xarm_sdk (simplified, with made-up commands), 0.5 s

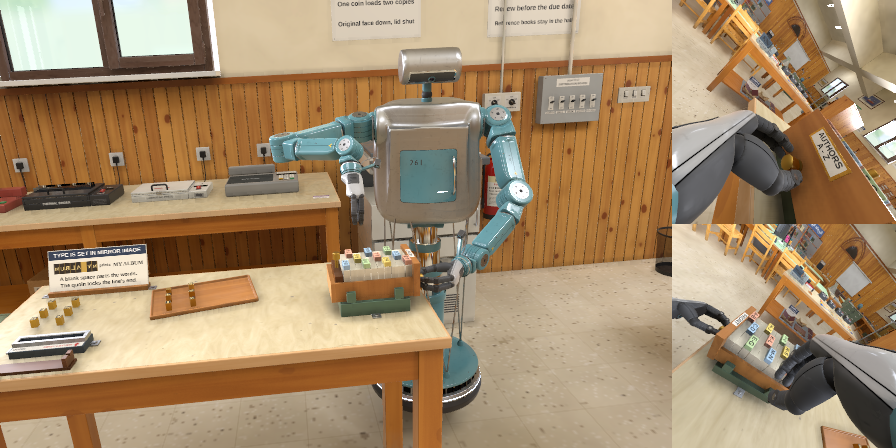R 473 -235 203, 1 2 -100, 100 5 1, 18, tips 15 30 124, 21 63 126, 4 63 125. L 582 -58 60, 18 -98 1, -96 -18 20, 28, tips 15 -24 124, 24 -67 125, 7 -68 125. Base. Camera 1893 -159 631, -95 -10 -30, -9 100 -5
right.set_servo_cartesian([473.5, -235.1, 203.3, 179.6, -1.4, 93.1])
right.set_gripper_position(159)
right.move_thumb(14.8, 30.2, 124.3)
right.move_index(21.2, 63.4, 125.5)
right.move_middle(3.7, 62.9, 125.1)
left.set_servo_cartesian([582.1, -58.4, 59.8, 88.6, -78.4, 12.0])
left.set_gripper_position(248)
left.move_thumb(15.2, -24.5, 123.9)
left.move_index(23.8, -66.7, 124.9)
left.move_middle(6.5, -68.2, 125.1)
base.move(0.0, 0.0, 0.0)

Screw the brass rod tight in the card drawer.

right.set_servo_cartesian([473.6, -235.1, 203.6, 179.6, -1.4, 93.1])
right.set_gripper_position(160)
right.move_thumb(14.9, 30.5, 124.2)
right.move_middle(3.7, 63.0, 125.0)
left.set_servo_cartesian([581.3, -58.1, 58.1, 90.0, -23.4, 10.7])
left.set_gripper_position(189)
left.move_thumb(15.0, -28.5, 123.9)
left.move_index(23.8, -64.0, 124.9)
left.move_middle(6.4, -63.8, 125.1)
